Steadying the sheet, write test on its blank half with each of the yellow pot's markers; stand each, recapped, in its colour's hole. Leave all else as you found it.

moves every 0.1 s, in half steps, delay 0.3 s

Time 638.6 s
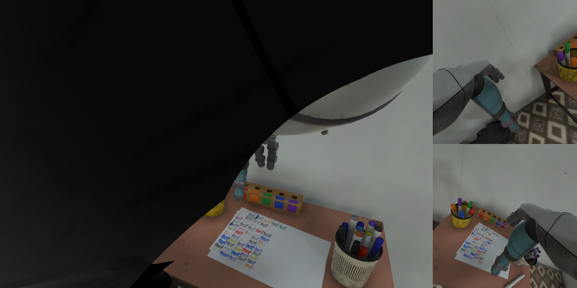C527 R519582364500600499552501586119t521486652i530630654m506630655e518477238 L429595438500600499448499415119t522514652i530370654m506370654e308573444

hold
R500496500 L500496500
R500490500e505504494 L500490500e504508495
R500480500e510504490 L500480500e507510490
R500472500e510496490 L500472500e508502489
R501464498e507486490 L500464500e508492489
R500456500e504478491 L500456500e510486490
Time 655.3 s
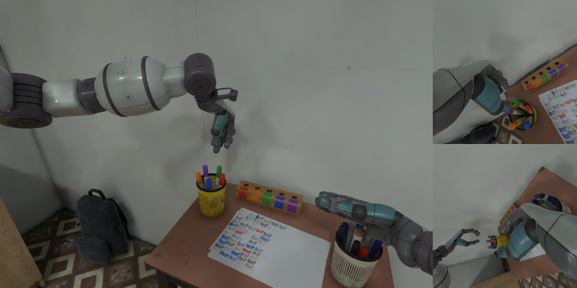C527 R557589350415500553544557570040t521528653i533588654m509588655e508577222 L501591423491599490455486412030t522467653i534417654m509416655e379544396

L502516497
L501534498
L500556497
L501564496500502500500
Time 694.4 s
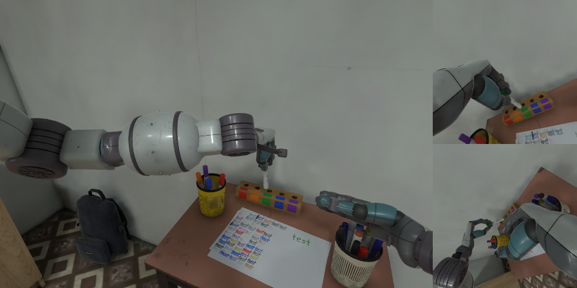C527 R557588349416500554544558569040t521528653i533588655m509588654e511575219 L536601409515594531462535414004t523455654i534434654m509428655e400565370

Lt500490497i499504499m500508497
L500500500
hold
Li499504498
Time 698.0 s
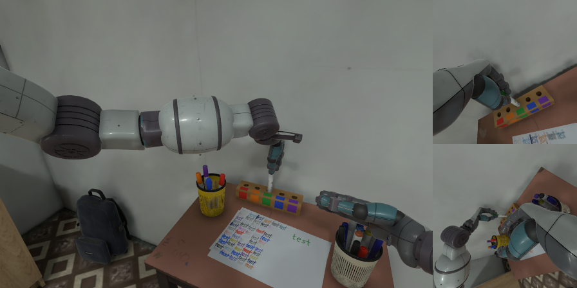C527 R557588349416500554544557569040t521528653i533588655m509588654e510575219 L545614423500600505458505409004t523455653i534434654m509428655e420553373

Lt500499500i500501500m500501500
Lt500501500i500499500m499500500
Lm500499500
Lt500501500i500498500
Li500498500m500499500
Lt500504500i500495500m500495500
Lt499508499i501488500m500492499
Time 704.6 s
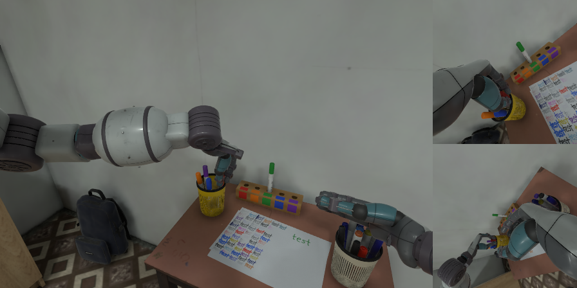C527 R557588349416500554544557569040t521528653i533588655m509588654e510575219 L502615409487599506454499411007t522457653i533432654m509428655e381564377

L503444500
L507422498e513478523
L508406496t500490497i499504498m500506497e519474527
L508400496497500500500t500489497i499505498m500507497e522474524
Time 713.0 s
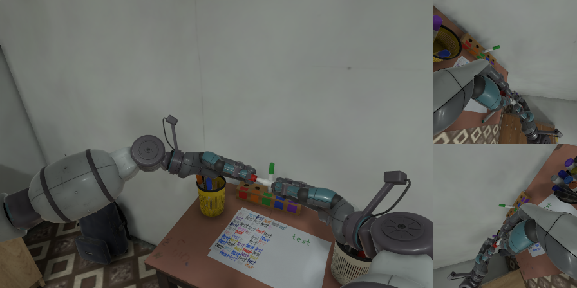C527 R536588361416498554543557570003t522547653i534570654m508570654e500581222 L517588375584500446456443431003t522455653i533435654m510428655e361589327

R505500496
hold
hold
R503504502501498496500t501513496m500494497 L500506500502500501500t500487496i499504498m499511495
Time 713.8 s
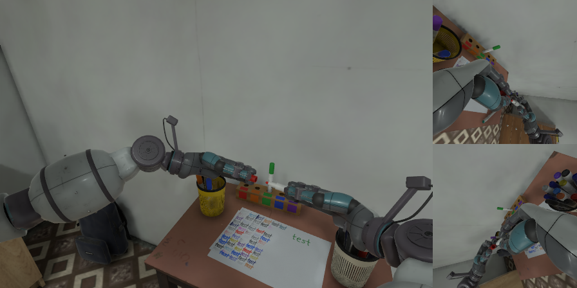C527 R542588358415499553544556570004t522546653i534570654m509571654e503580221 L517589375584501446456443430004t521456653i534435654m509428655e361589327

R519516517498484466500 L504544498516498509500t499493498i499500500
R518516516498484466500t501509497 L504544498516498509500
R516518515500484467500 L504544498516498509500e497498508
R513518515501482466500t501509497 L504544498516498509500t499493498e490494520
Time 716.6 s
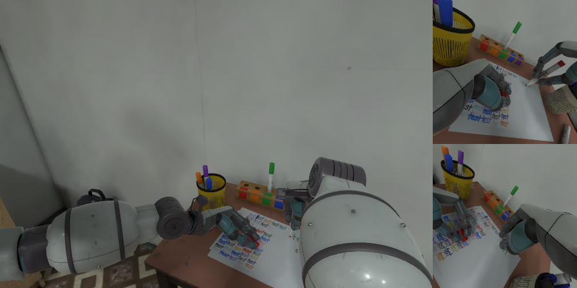C527 R551628375499600502506498600005t522545653i534570654m509571654e523568240 L521644373578553467475478406005t521457653i534434654m509429655e370591318

R500502500
R500500500
hold
Rt500507498
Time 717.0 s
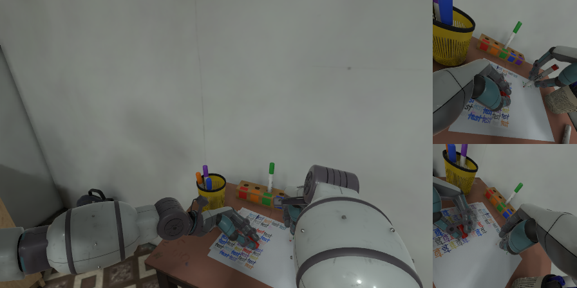C527 R551631376502600502504498600005t522545653i534570654m509571654e522568240 L521644373578553467475478406004t522457653i534435654m509429655e370591318

R499506502t501510497i499494498m500495498
R499512502500500503500t501511497
R499512502 Lt500491498i499502500m499506498
Ri498494498
R500506500t501512496i498493497m500494497
Rt501513496i498492497m500493497 Lt500490497i499504498
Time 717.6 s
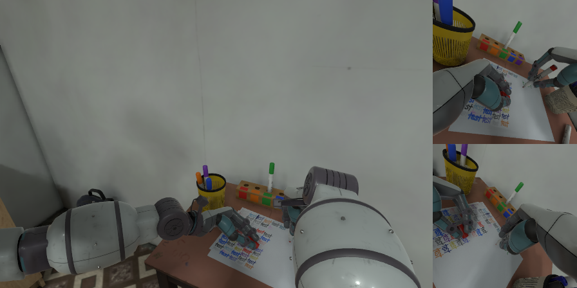C527 R551633376501600502505498600004t522545653i534570654m509571654e522569240 L521644373578553467475478406004t522457653i534435654m509429655e370591318

Rt502515495 Lt500489497m500507497
Ri498492497
R501504498m499493497
R508504493
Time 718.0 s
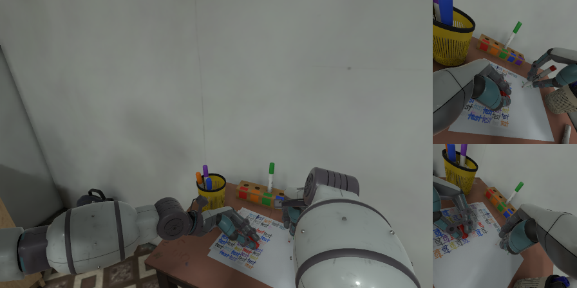C527 R551633376500600502505498600004t522546653i534569654m509571654e522569240 L521644373578553467475478406005t522457653i534435654m509428655e370591318

R516502489
R514498491
R507494498
R500494510t501512496i498493497m500494497
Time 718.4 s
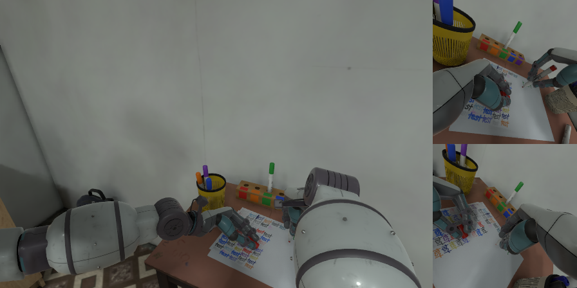C527 R551633375500600502505498600004t522546653i534569654m509570654e522569240 L521644373578553467475478406004t522457654i534435654m509429655e370591318

R499496517t501510497i498494498m500495498 L500504500
R499504514
R499510504
R496508492
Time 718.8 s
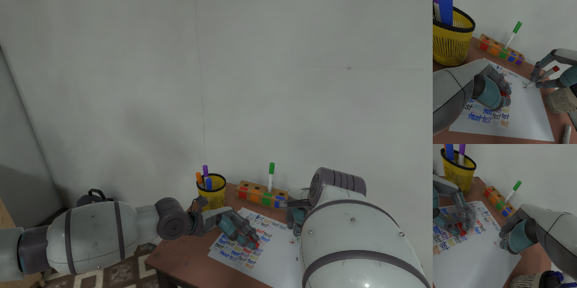C527 R553632375500600502505498600004t522546653i534570654m509570654e523568240 L521644373578553467475478406004t522457654i534435654m509429655e370591318

R492504484
R487504480t501512496i498492497m500494497
R487504480t501514495i498491497m500493497
R494504485t502515495
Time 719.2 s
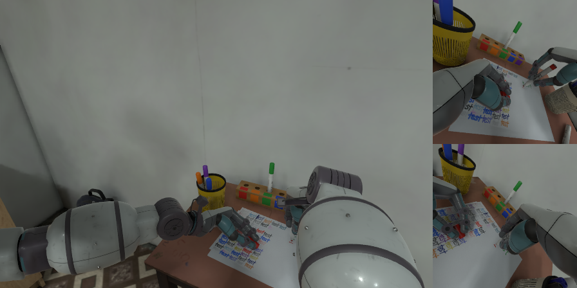C527 R552633376500600502505498600004t522546653i533570654m509571654e522568241 L521644373578553467475478406004t522457654i534436654m509429655e370591318

R500504490
R503504492
R506502495
R505498496
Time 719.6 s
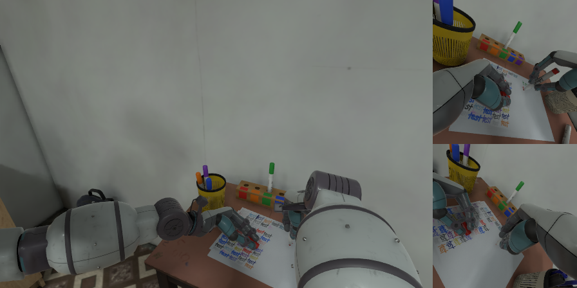C527 R550633373501600502505498600004t522546653i533570654m509570654e522569237 L521644373578553467475478406004t522457654i534436654m509429655e370591318

R503494500
R508494503t501509497i499493498m500495498
R512498507
R511504506
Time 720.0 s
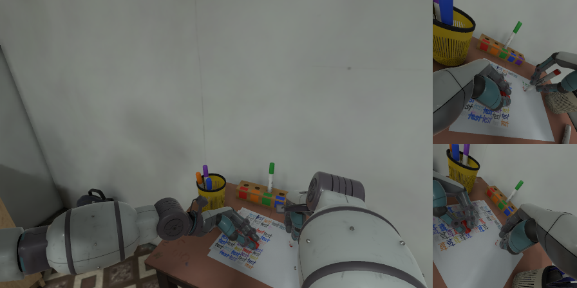C527 R551633372500600502505498600004t522546653i533570654m509571654e522569236 L521644373578553467475478406004t522457654i534436654m509429655e370591318

R506510502t501510497
R509508494
R514504491
R514504495t501512496i498493497
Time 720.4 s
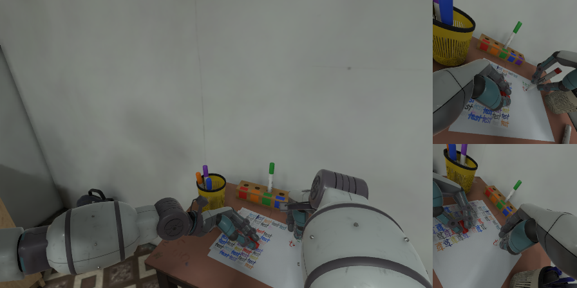C527 R553632372500600502505498600004t521545653i534569655m509570654e523568237 L521644373578553467475478406004t522457654i534436654m509429655e370591318

R508504503t502514496m500494497
R500504510t502515495i498492497m499493497
R496504512
R492504507
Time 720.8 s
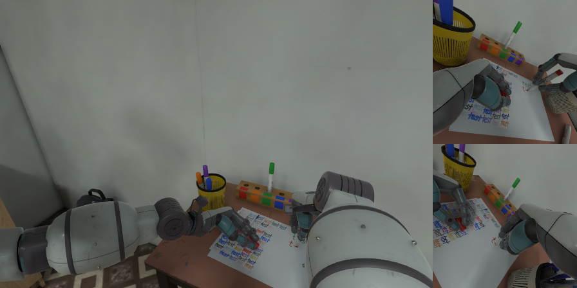C527 R555633371500600502505498600004t521545653i534569654m509570654e524567237 L521644373578553467475478406004t522457654i534436654m509429655e370591318

R490504500m500493497
R489504494
R490504493
R493504490
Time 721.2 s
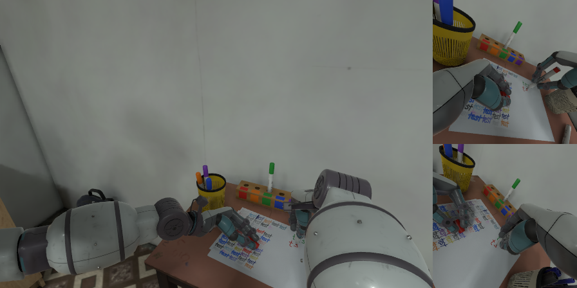C527 R555633373500600502505498600004t521546653i534569654m508570654e523568239 L521644373578553467475478406004t522457654i534436654m509429655e370591318

R496504489
R501504488
R503504490
R506504492
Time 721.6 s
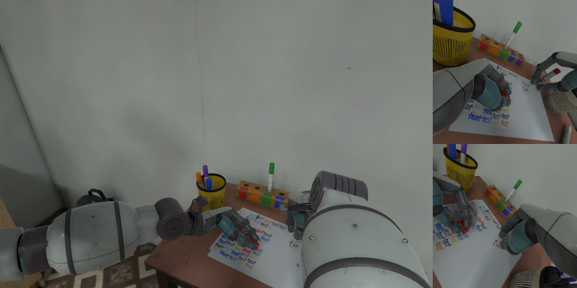C527 R553633372501600502505498600004t522546653i534569654m509570654e523568237 L521644373578553467475478406004t522457654i534436654m509429655e370591318

R509502494
R508498496
R504494498
R500494500t502510497i498494497m500495498
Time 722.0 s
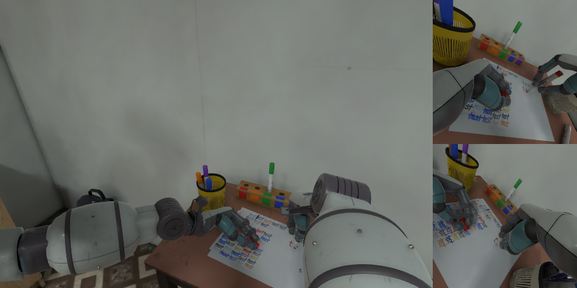C527 R553633370500600502505498600004t521546653i534569654m509570654e523568235 L521644373578553467475478406004t522457654i534436654m509429655e370591318

hold
hold
Ri498493498
R504500501
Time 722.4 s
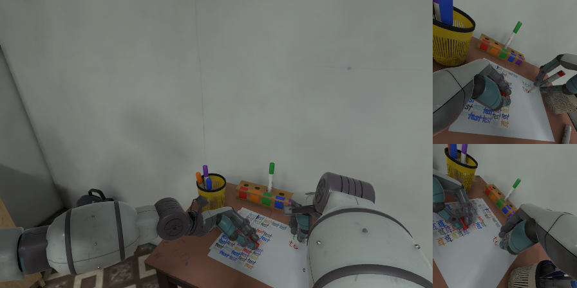C527 R554632370500600502505498600004t522546653i534569654m509570654e523568235 L521644373578553467475478406004t522457654i534436654m509429655e370591318

R519500502
R532502504
R525506504
R509510502
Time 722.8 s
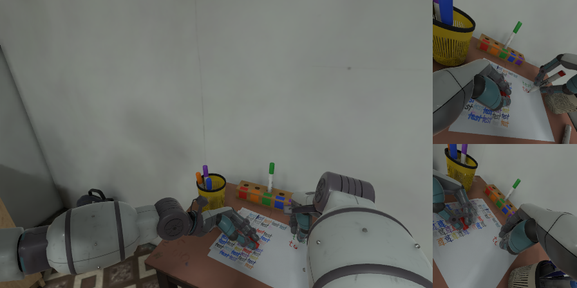C527 R554632370500600502505498600004t522546653i534570654m509570654e524568235 L521644373578553467475478406004t522457654i534436654m509429655e370591318

R498510503
R495504506
R491504506
R489504502t501512496i498492497m500494497
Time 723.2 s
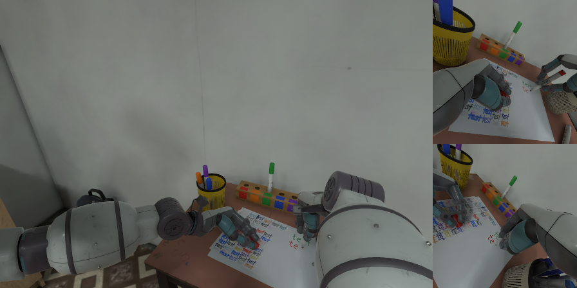C527 R559633370500600502505498600004t522545653i534570654m509570654e525566237 L521644373578553467475478406004t522457654i534436654m509429655e370591318

R491504496t501514496i498491497
R496504492m500493497
R503504490
R506504489t502515495
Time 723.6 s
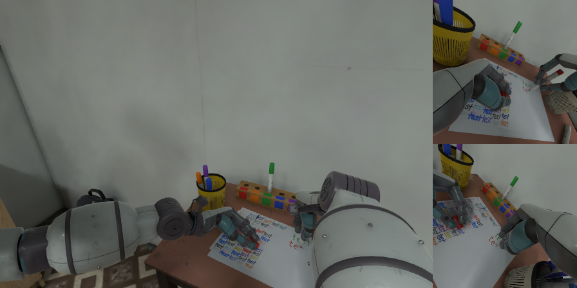C527 R557633371500600502505498600004t522545653i534570654m509570654e524567237 L521644373578553467475478406004t522457654i534436654m509429655e370591318

R506504489
R502504491
R496504495
R491504498
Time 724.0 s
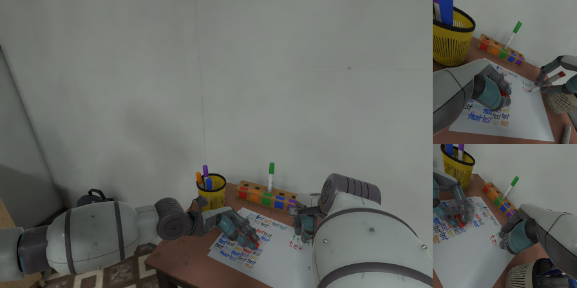C527 R557633369500600502505498600004t522545653i534569654m509570654e524567235 L521644373578553467475478406004t522457654i534436654m509429655e370591318

R490504503
R492502507
R495498506
R502494504
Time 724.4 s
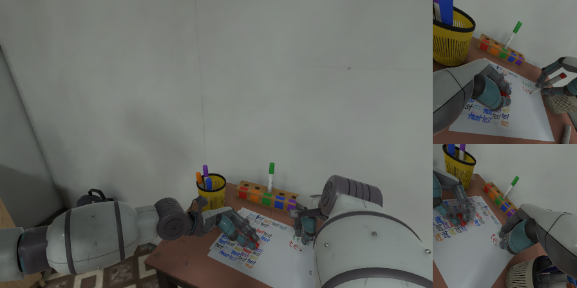C527 R556633368500600502505498600004t522546653i534569655m509571654e524567234 L521644373578553467475478406004t522457654i534436654m509429655e370591318

R526494509t501509497i498493497m500495497
R545496514
R536504509m500495498
R512512501t502512497
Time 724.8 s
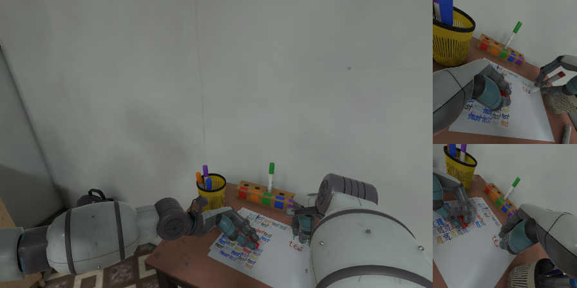C527 R555632369500600502505498600004t522546653i534569655m509571654e524567235 L521644373578553467475478406004t522457654i534436654m509429655e370591318

R496510492t502510497i498494498
R491502486
R489504482t502512496i498493497
R489504482t502513496i498492497m499494497
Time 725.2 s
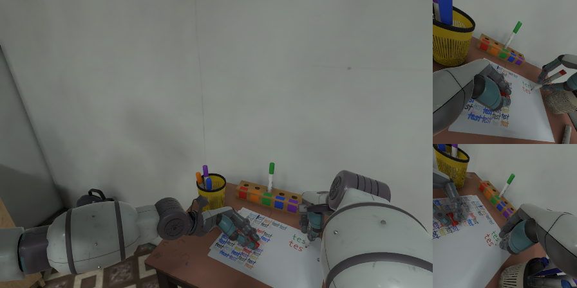C527 R562633371500600502505498600004t522545653i534569654m509570654e526566238 L521644373578553467475478406004t522457654i534436654m509429655e370591318

R492504484t502515496i498491497m499493497
R497504490
R502504494t502515495
R505502496
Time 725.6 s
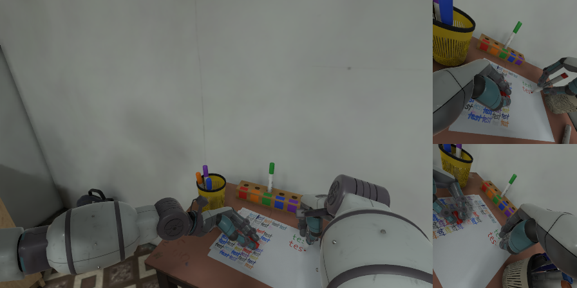C527 R560633368501600502505498600004t522545653i533570654m509571654e525566234 L521644373578553467475478406004t522457654i534436654m509429655e370591318

R504498498
R503494502
R499494517t501511496i498492497m500494497
R498496529t501509497i499493497m500495497
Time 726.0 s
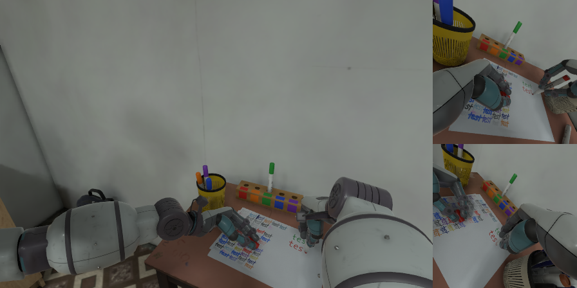C527 R560633366500600502505498600004t522546653i533570655m509571654e525566233 L521644373578553467475478406004t522457654i534436654m509429655e370591318

R497504523m500495498
R501510508
R508510493
R514502488
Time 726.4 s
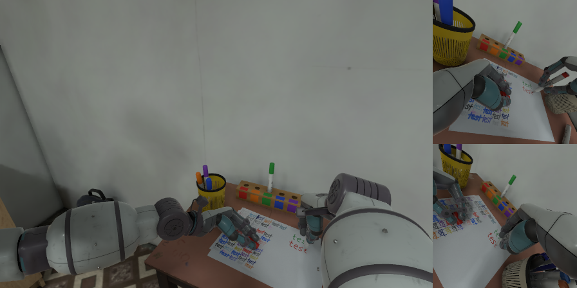C527 R560632369500600502505498600004t522545653i533569654m509570654e526566235 L521644373578553467475478406004t522457654i534436654m509429655e370591318

R512498491
R506494499
R502494501
hold
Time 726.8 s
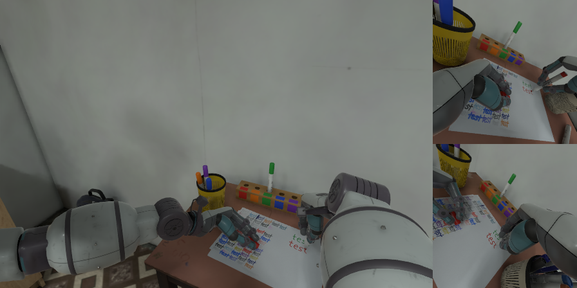C527 R561633369500600502505498600004t522545653i534569654m509570654e526566236 L521644373578553467475478406004t522457654i534436654m509429655e370591318

hold
hold
R499496502 L500502500t501484495i498505498m499509496
R499492502 L500500500t501482494i498506498m499510496
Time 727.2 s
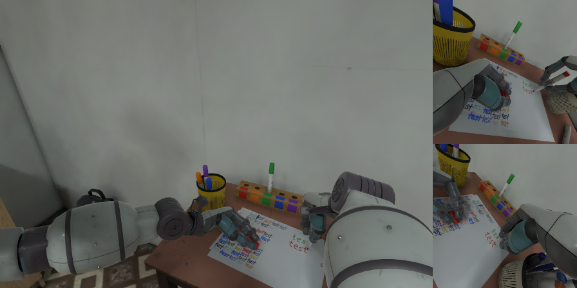C527 R562632369500600502505498600004t522545653i534569654m509570654e526565236 L521644373578553467475478406004t522457654i534436654m509429655e370591318

R500482500500502503500 L500496500
R500476497500506510500 L500492500t501485495m499509496
R500470497501510518500 L500488500t501488497i499505499m499508497
R500468497501514526500 L500486500498500499500t501488496
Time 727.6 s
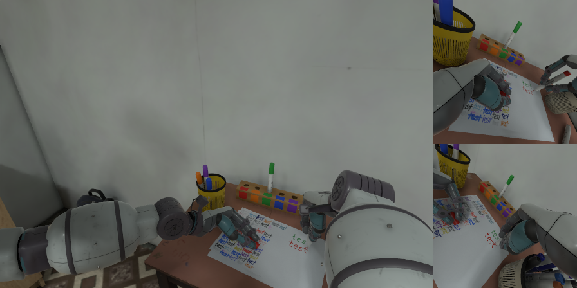C527 R562630369500600502505498600004t522545653i534569654m509570654e526565236 L521644373578553467475478406004t522456653i533435654m509428655e370591318

R500466497500516530500 L498480499497500498500
R500464497500518533500 L497474500494500495500e485498516
R498466496499518534500 L496468502489500494500
R498468493500516533500 L495462504488502493500t501487496m500509496
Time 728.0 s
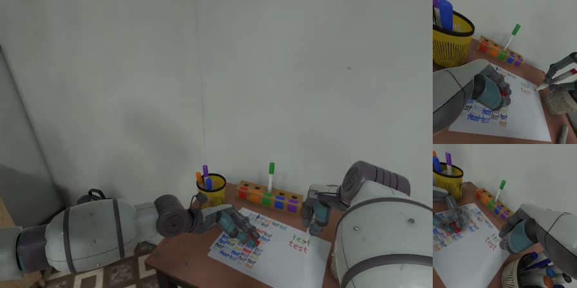C527 R561624368486599503513499599004t522545653i534569654m509570654e527564235 L521641373578552466475477406004t522456653i534435655m509428656e370591318

R496468495500516533500 L496460502488502493500t501488497
R496472492500518533500 L496460502488502493500t501487496
R495472494500518533500 L496460502488502493500t501488497
R494472491500518533500 L495458504488502493500i499504498
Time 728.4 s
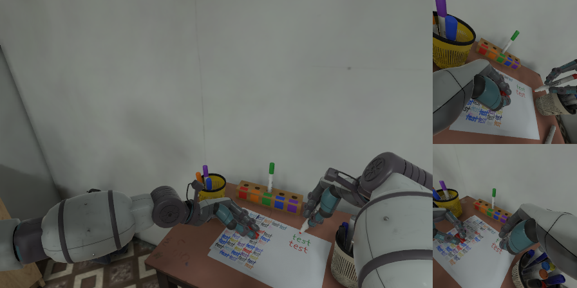C527 R560616367463593506525504597004t522545653i534569654m509570654e528564236 L520634374580546463473472408004t522456653i534435655m509428656e366590321

R493474492500518533500 L496460502488502493500
R492476491500516533500 L495460504489502492500
R492476491500516533500 L496460502488502493500
R490476490500518533500 L496460502486500492500
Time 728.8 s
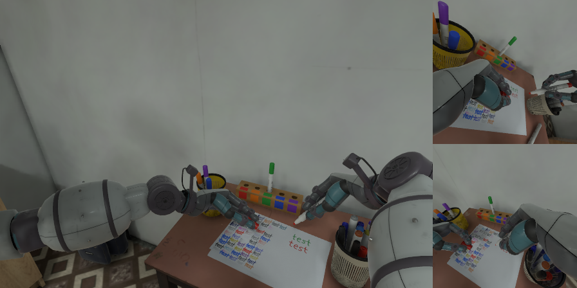C527 R558609366443581513537511592004t522545653i534569654m509570654e527565235 L520625374582539458471465411004t522456654i534436654m509428656e363589325

R488476489502518534500 L496460502486500492500
R487480487500516533500 L494462501488502493500t501486495
R487480487500516533500i498495498 L495460504489502492500t500487496e486492525
R486480489500518533500 L496460502488502493500e486492525
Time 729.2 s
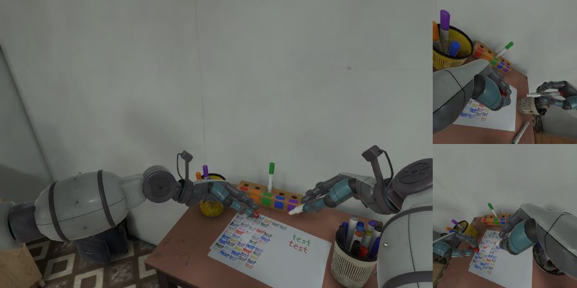C527 R555603365427565521544521587004t522545653i534569654m509570654e525566233 L519615374584530455469458415004t522456654i534435654m509428656e361589328

R484480488499518534500t501511497i498494498 L496462502488502493500
R481478488502518534500t501510497i499494498 L496460502488502493500
R478480489502518534500 L496458502487502490500
R476482489500516533500t501511497 L496460502487502490500
